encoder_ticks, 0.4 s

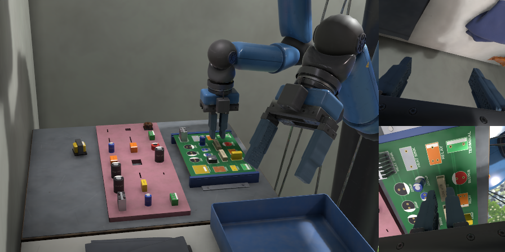R joints -9 -22 127 0 -104 -59, 291 -182 68, 0 0 -100, -93 37 0, 17. L joints 17 20 118 0 -94 -17, 606 379 315, 65 20 -73, -7 98 20, 94. Torso joints 735. Base. Camera 1129 908 700, -52 -75 -41, -83 55 3
1944,1793,3488,2046,865,1374,17,2245,2272,3387,2050,974,1850,94,735,0,0,2048

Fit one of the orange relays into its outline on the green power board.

2005,1904,3410,2046,830,1313,35,2245,2273,3385,2050,974,1850,94,735,0,0,2048
